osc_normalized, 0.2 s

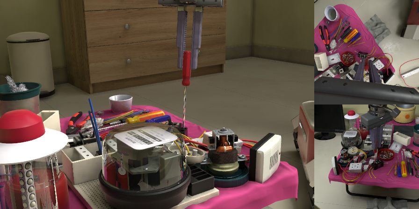R 592 370 170, 5 11 -99, -100 1 -5, 15. Camera 461 1158 307, 24 -93 -27, -97 -24 -3

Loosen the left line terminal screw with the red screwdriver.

[0.001, 0.000, 0.012, -0.005, -0.006, 0.038, 0.90]
